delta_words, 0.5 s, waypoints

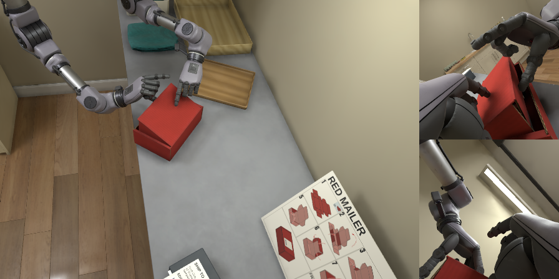R -67 829 818, 97 23 11, 23 -97 5, 71, tips 16 -11 123, 26 105 124, 5 44 74, -11 40 66, -27 37 59. L 5 880 842, -10 96 -27, 16 28 95, 72, tips 15 12 123, 26 -106 124, 5 -44 74, -11 -40 66, -27 -38 60. Base. Camera 986, 10 80 59, 99 -12 0

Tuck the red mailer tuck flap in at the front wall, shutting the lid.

R right 1 up 1 tipaway 0 close 15t497505501i500500500m500500500r500500500l500500501 L left 1 down 3 away 1 cw 1 close 16t500500500i499512503m500500500r500500500l500500500 B500500500
